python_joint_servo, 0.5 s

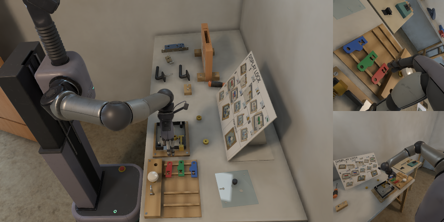R joints 107 33 54 107 84 94 -21, 451 -159 891, -1 3 -100, 1 -100 -3, 81, tips 12 -10 103, 20 89 104, 5 89 106, -9 34 55. Torso joints 780. Base. Camera 525 -853 1778, -8 71 -70, 100 2 -9
arm.servo_j([1.869, 0.578, 0.941, 1.859, 1.468, 1.640, -0.362])
arm.gripper.move(0.081)
arm.move_thumb(0.012, -0.010, 0.103)
arm.move_index(0.020, 0.089, 0.104)
arm.move_middle(0.005, 0.089, 0.106)
arm.move_ring(-0.009, 0.034, 0.055)
torso.move(0.780)
base.move(0.000, 0.000, 0.000)

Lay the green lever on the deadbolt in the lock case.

arm.servo_j([1.808, 0.647, 0.858, 1.689, 1.343, 1.538, -0.531])
arm.move_middle(0.005, 0.090, 0.106)
